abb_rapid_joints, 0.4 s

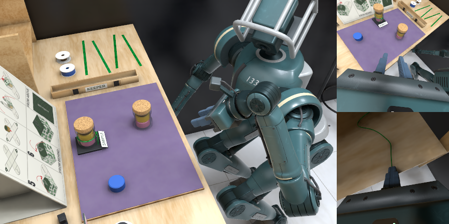R joints 9 39 -51 55 -18 -16 -91, 415 -418 257, 60 -14 -79, -23 -97 0, 0. L joints 88 61 -25 106 -70 102 6, 390 263 1041, 48 -57 -66, -76 -65 0, 30. Torso joints 126. Base. Camera 659 910 1714, -20 -71 -68, -95 30 -3
T_ROB_R: MoveAbsJ [9.5,38.9,-51.4,54.8,-18.1,-16.2,-90.8], vmax, fine, tool0;
T_ROB_R: g_MoveTo 0.0;
T_ROB_L: MoveAbsJ [88.4,61.2,-24.5,106.4,-70.3,102.2,6.0], vmax, fine, tool0;
T_ROB_L: g_MoveTo 29.6;
Set_torso [125.6];
Set_base [0.0,0.0,0.0];

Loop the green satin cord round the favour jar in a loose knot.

T_ROB_R: MoveAbsJ [9.8,39.4,-51.6,52.6,-17.8,-14.2,-90.7], vmax, fine, tool0;
T_ROB_L: MoveAbsJ [88.5,61.1,-24.6,106.4,-70.4,102.3,6.0], vmax, fine, tool0;
Set_base [-0.2,0.0,0.0];
